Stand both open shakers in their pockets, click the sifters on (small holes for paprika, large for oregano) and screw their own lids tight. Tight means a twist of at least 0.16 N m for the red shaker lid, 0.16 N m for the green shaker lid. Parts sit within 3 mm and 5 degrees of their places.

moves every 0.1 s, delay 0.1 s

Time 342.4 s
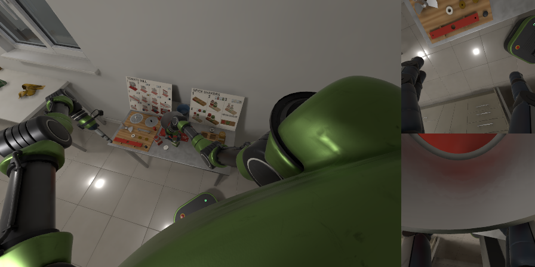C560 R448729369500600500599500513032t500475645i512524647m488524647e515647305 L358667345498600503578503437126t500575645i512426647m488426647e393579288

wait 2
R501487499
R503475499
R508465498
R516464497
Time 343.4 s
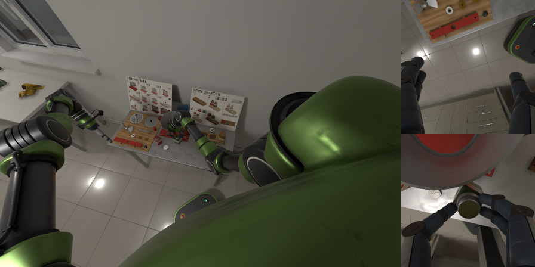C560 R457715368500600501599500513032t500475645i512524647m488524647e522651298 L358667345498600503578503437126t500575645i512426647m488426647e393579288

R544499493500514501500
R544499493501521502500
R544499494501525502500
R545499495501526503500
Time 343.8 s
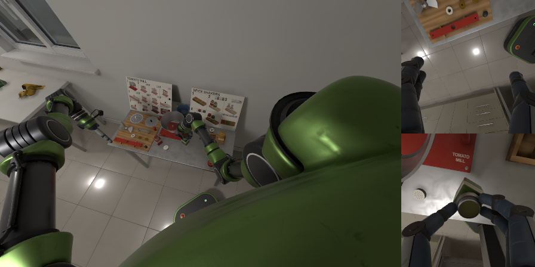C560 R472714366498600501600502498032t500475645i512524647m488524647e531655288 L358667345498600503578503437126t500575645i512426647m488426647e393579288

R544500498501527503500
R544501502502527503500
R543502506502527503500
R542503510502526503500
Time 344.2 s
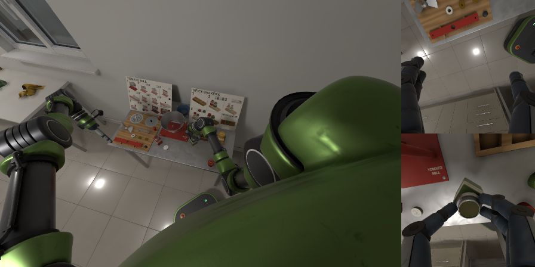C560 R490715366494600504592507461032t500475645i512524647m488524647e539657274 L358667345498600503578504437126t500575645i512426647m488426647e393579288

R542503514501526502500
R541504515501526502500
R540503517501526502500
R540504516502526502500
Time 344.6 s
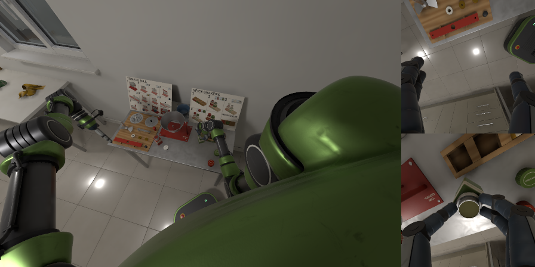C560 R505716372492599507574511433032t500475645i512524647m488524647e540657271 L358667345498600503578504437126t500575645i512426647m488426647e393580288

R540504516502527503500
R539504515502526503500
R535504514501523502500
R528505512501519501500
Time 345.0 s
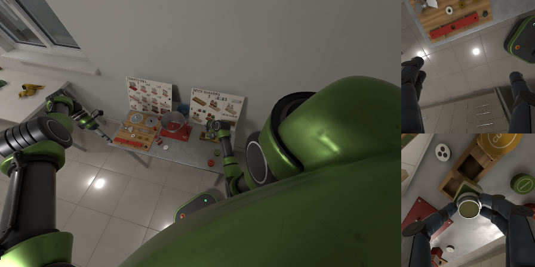C560 R517718377491599511551514415032t500475645i512524647m488524647e540657270 L358667345498600503578504437126t500575645i512426647m488426647e393580288

R517503507501512500500
R508502502
hold
hold
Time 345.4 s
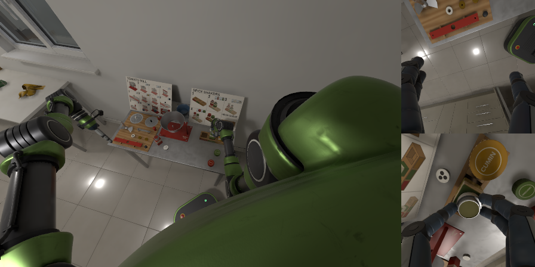C560 R525719381492599513535515408032t500475645i512524647m488524647e540657271 L358667345498600503578504437126t500575645i512426647m488426647e393580288

hold
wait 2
R501498500
R501498502500498501500
R502499503
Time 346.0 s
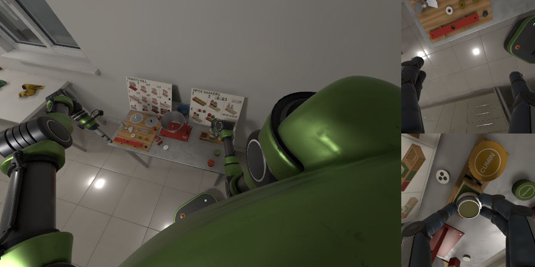C560 R525719381492599513536515408032t500475645i512524647m488524647e540657271 L358667345498600503578504437126t500575645i512426647m488426647e393580288

R502501502499498501500
R501503500
R500505499
R501505498
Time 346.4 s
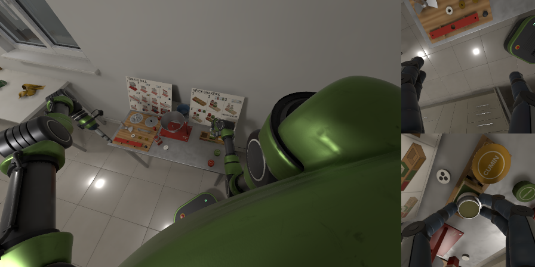C560 R525720382491599512537515408032t500475645i512524647m488524647e540657272 L358667345498600503578504437126t500575645i512426647m488426647e393580288

R502502497
R503500495
R503499494
hold
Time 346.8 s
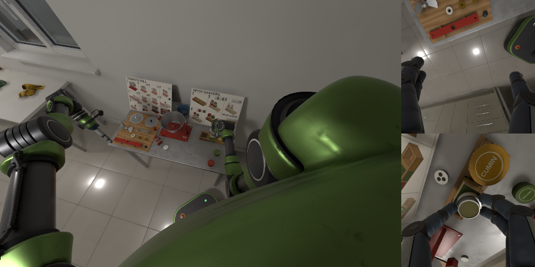C560 R526721380491599512537515408032t500475645i512524647m488524647e540657271 L358667345498600503578504437126t500575645i512426647m488426647e393579288

R501500498499500499500
R499501501497500498500
R498502503495500497500
R497502505494500497500
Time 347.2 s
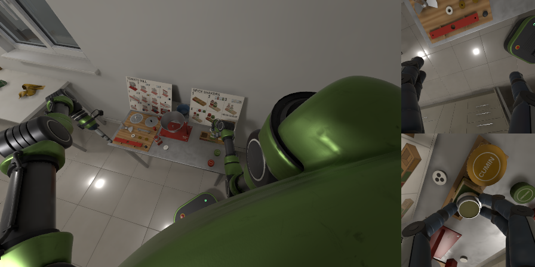C560 R526722381493599509537511408032t500475645i512524647m488524647e540657273 L358667345498600503578504437126t500575645i512426647m488426647e393580288

R497503504494500497500
R497503504494500497500
R497503504495500497500
R498503503496500497500
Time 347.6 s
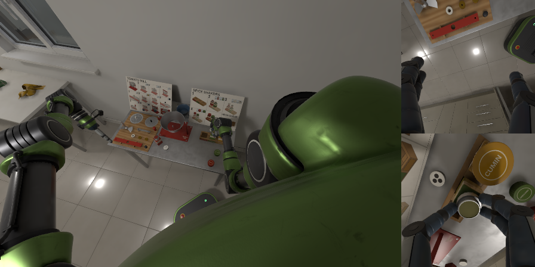C560 R525723382496600503537504407032t500475645i512524647m488524647e540657277 L358667345498600503578504437126t500575645i512426647m488426647e393579288

R498504502497500498500
R499504502498500499500
R499505502
R500505501
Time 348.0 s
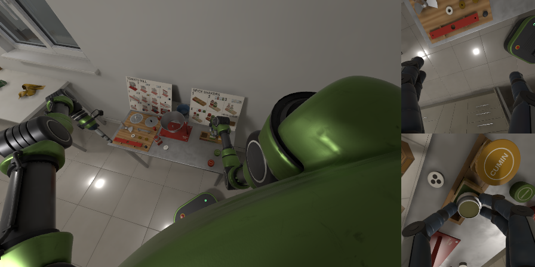C560 R524725384499600499538499407032t500475645i512524647m488524647e539657282 L358667345498600503578504437126t500575645i512426647m488426647e393579288

R500505499
R500504499
R500503498
R500502499
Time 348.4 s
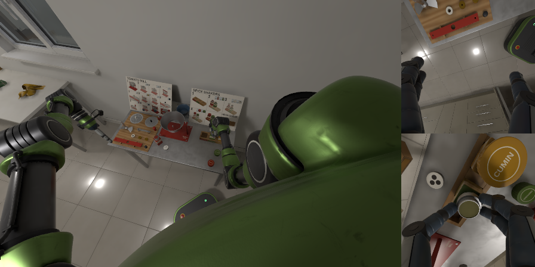C560 R524727384499600499538499407032t500475645i512524647m488524647e539657282 L358667345498600503578504437126t500575645i512426647m488426647e393579288

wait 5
R501500499i500491498m500492498
hold
hold
Rt500505499i500496499m500496499
R501499499t500501500i500501500m500500501
R501498499t500499500i500502500m500502500
R501495499t500497500i500503500m500503500
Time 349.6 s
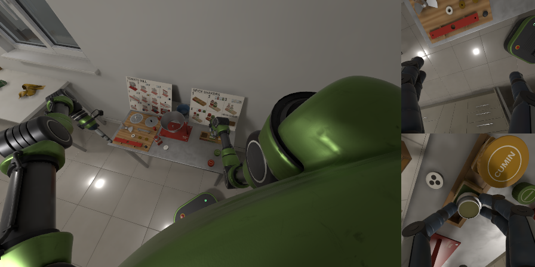C560 R524727384499600499538500407034t500474645i512525647m488525647e539657283 L358667345498600503578504437126t500575645i512426647m488426647e393579288

R500485499t500496500i500503500m500504500
R500474499t500492500i500508500m500508500
R500469499t500492500i500509500m500508500
R500471499
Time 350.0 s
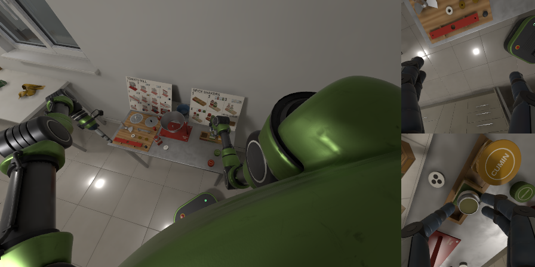C560 R524722383499600499538500407046t500468645i512531647m488531647e539657281 L358667345498600503578504437126t500575645i512426647m488426647e393579288

R500480499
Rt500498500
hold
hold
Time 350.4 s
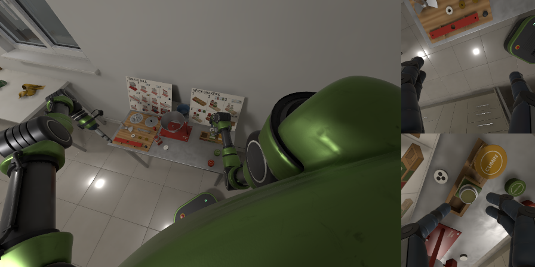C560 R524715384499600499538500407054t500464645i512536647m488535647e539657281 L358667345498600503578504437126t500575645i512426647m488426647e393579288

hold
hold
B507501500
B518504500
B529506500
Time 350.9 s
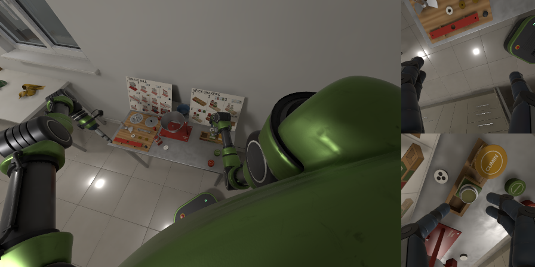C560 R524715384499600499538500407055t500463645i512536647m488535647e539657282 L358666345497600503578504437126t500575645i512426647m488426647e392580289

B536507500
R497501502 B540508500
B538508500
B531506500
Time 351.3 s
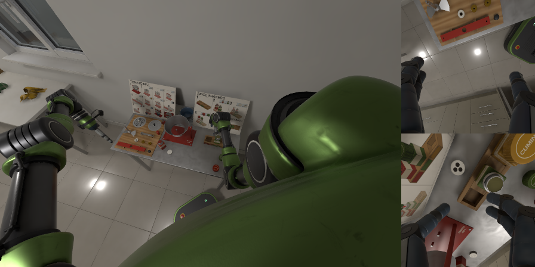C560 R524716384499600499538499407055t500463645i512536647m488535647e538657283 L358667345498600502578503437126t500575645i512426647m488426647e392580289

B520504500
hold
hold
hold
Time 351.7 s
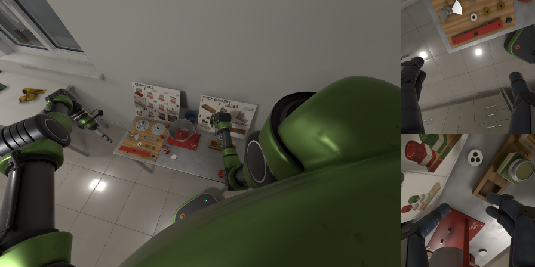C560 R525715382499600499538499407055t500463645i512536647m488535647e541657278 L358666345497600503578504437126t500575645i512426647m488426647e394577286

hold
hold
hold
hold
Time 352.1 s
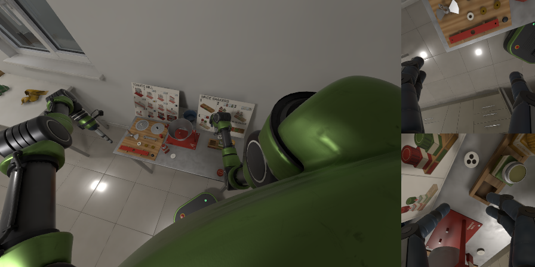C560 R523715384498600499538500407055t500463645i512536647m488535647e538657283 L358666345497600503578504437126t500575645i512426647m488426647e392580289

hold
hold
hold
hold
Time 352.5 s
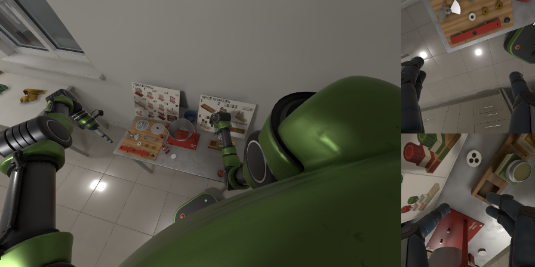C560 R524715383499600499538499407055t500463645i512536647m488535647e540657281 L358667345498600502578503437126t500575645i512426647m488426647e393579288

hold
R498488499500496500500
R495475498500492500500
R485463495500487500500
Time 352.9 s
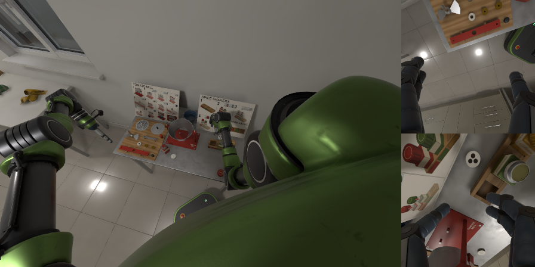C560 R524714383499600499539499408055t500463645i512536647m488535647e539657281 L358667345497600503578504437126t500575645i512426647m488426647e392580288

R474459491500484500500
R460464486500482500500
R449474483500481500500
R443485482500480500500
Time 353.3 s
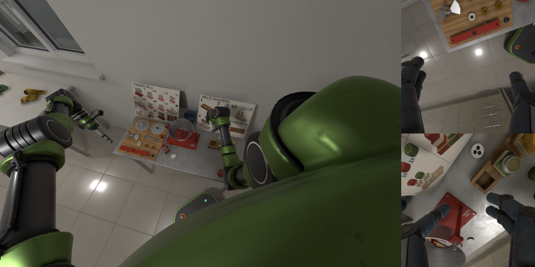C560 R513700380499600499557500418055t500463645i512536647m488535647e538657282 L358667345498600503578504437126t500575645i512426647m488426647e392579288

R440493482500480500500
R439497481500480501500
R439498480500481501500
R440498480500481501500
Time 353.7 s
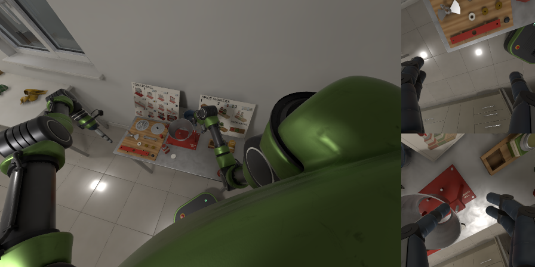C560 R494697375500600499574499433055t500463645i512536647m488535647e536656282 L358667345498600503578504437126t500575645i512426647m488426647e393580288

R440498481500481501500
R440499481500480501500
R440498481500480501500
R440498481500480501500
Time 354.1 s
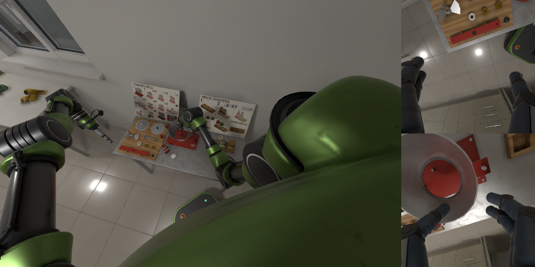C560 R469697367500600500590500455055t500463645i512536647m488535647e529655287 L358667345498600503578504437126t500575645i512426647m488426647e393579288

R440499481500481501500
R440502481500481501500
R442508481500481500500
R447519483500480500500
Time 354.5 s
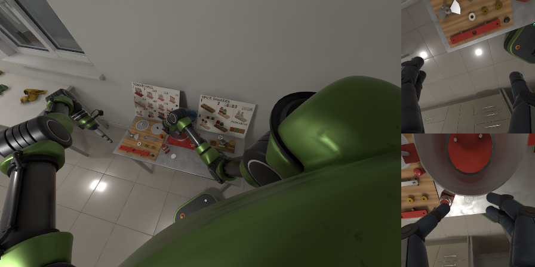C560 R447697360500600500598500479055t500463645i512536647m488535647e520652292 L358667345498600503578504437126t500575645i512426647m488426647e393579288

R455531485500481501500
R467542489500482501500
R479549492500484501500
R490545496500489501500
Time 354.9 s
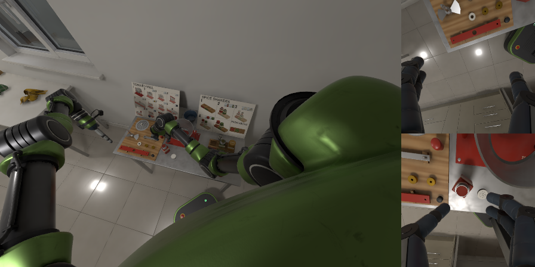C560 R433707355501600500600499500055t500463645i512536647m488535647e513650296 L358667345498600503578504437126t500575645i512426647m488426647e393579288

R498535498
R501520499
hold
hold
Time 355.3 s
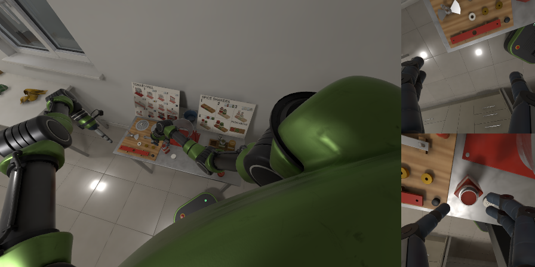C560 R430721354500600500600500509055t500463645i512536647m488535647e510647298 L358667345498600503578503437126t500575645i512426647m488426647e393579288

hold
R501508500t500504500i500496500m500495500
R501517501t500505500i500495500
R501522501t500505500i500495500m500495500
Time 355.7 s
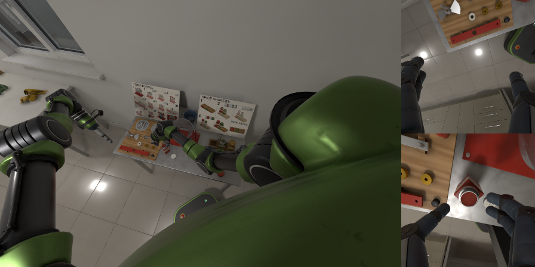C560 R430723355500600500600500509052t500465645i512534647m488533647e509647299 L358667345498600503578504437126t500575645i512426647m488426647e393579288

R501520500t500505500i500495500m500494500
R502513499t500505500i500495500m500494500
Rt500505500i500495500m500494500
Rt500505500i500494500m500494500
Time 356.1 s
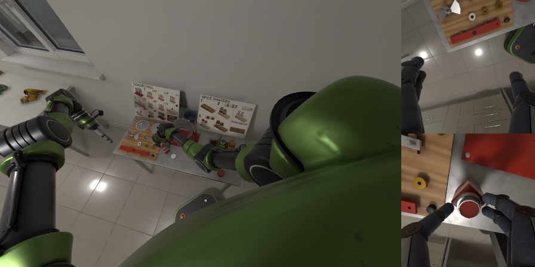C560 R430730355500600500600500509039t500471645i512529647m488527647e508646300 L358667345498600503578503437126t500575645i512426647m488426647e393579288

Rt500505500i500494500m500499500
Rt500499500i500494500
Rt500501499i500499499m500498499
Rt500505499i500497499m500494499
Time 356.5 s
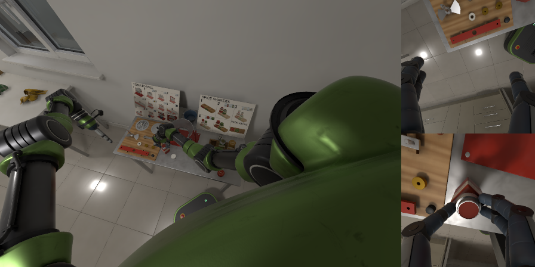C560 R430730355500600500600500509034t500473646i512524647m488525647e508646301 L358667345498600503578504437126t500575645i512426647m488426647e393579288

Rt500509498i500495498m500492498
Rm500493498
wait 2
Rt500508498
hold
R501498500i500495499
Rm500493498
Ri500494499
Rt500509498
Rm500492498
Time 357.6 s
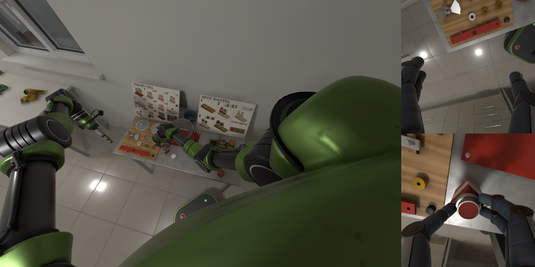C560 R430730355500600500600500509032t500474645i512523647m488524647e508646301 L358667345498600503578503437126t500575645i512426647m488426647e393579288

Ri500494498
R501497499
R501487499
R502474499t500510497
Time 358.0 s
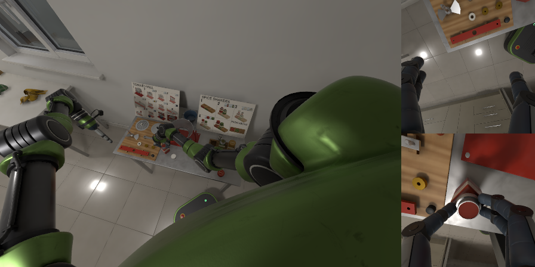C560 R430729355500600500600500509032t500474645i512523647m488524647e508646300 L358667345498600503578503437126t500575645i512426647m488426647e393579288

R504458498i500493498m500491498
R509448496500499500500
R519445493501496499500
R531450490501493498500
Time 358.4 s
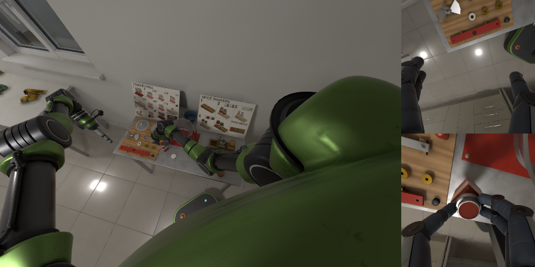C560 R431714354500600500599500510032t500474645i512523646m488524647e513649296 L358667345498600503578503437126t500575645i512426647m488426647e393579288

R543462486500491497500
R552475483500491496500
R557487481500491496500
R560495481500491496500
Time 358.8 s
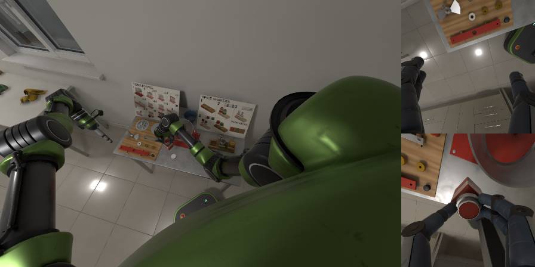C560 R447701350503600502598497520032t500474645i512523646m488524647e524654288 L358667345498600503578503437126t500575645i512426647m488426647e393579288

R562500483500490497500
R562503486500490497500
R563506492500491497500
R562508499500491496500
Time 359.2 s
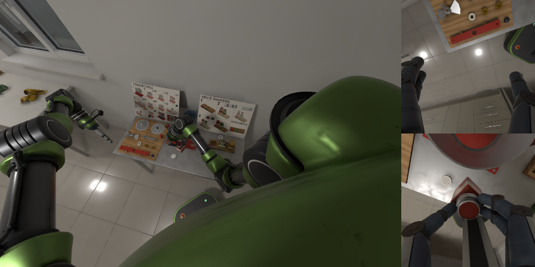C560 R466701345505600503595494530032t500474645i512523646m488524647e533656281 L358667345498600503578503437126t500575645i512426647m488426647e393579288

R561512508501491496500
R559515515501490496500
R556518522501490496500
R554519527500491497500
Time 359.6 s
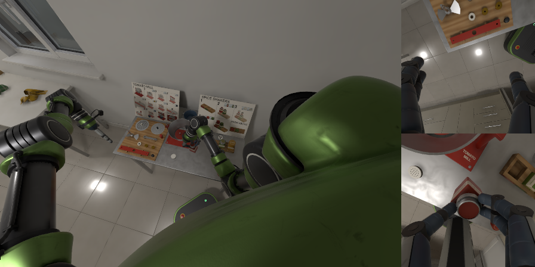C560 R488705347509600505591490541032t500474645i512523646m488524647e538657275 L358667345498600503578504437126t500575645i512426647m488426647e393580288

R552519531501491497500
R551520531501491497500
R549520531501491496500
R547520529501492497500
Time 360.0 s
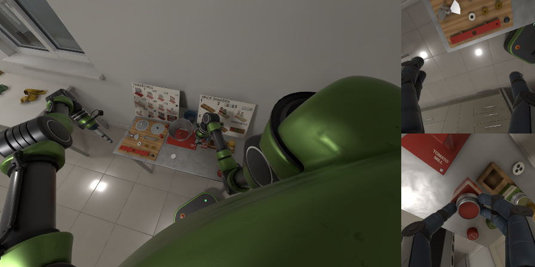C560 R506712358511599507585487551032t500474645i512523646m488524647e538657279 L358667345498600503578504437126t500575645i512426647m488426647e393580288

R538517524
R528513517500497499500
R516507509500499499500
hold
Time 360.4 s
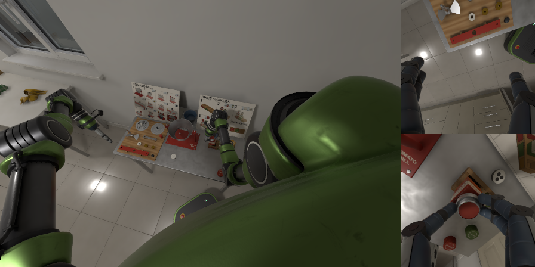C560 R521719367513599508581485557032t500474645i512523646m488524647e538656286 L358667345498600503578504437126t500575645i512426647m488426647e393579288

hold
hold
hold
hold
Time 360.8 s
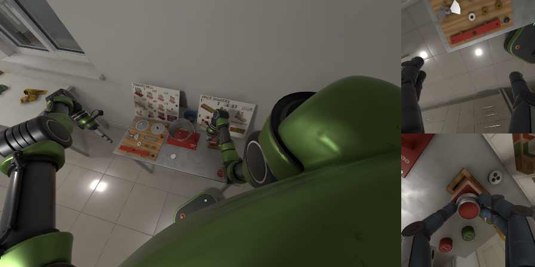C560 R522719368513599508581485557032t500474645i512523646m488524647e539656287 L358667345498600503578504437126t500575645i512426647m488426647e393579288

R500500499
hold
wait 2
R500499499
R499501498500500499500
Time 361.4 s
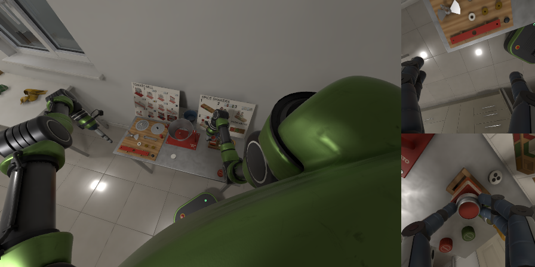C560 R522720368513599508581484557032t500474645i512523646m488524647e539656287 L358667345498600503578504437126t500575645i512426647m488426647e393579288

R499504498500500498500
R499505498
R499506498500500499500
R499504498
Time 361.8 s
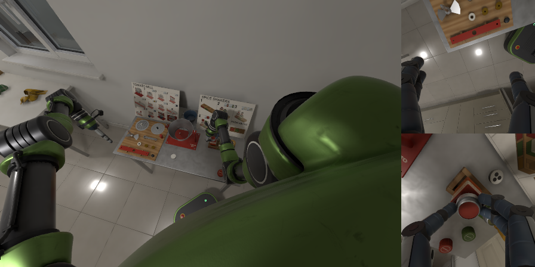C560 R522721368515599508580483557032t500474645i512523646m488524647e538656287 L358667345498600503578504437126t500575645i512426647m488426647e393579288

R497502497
R496500496
R496499496
R498499498500500501500
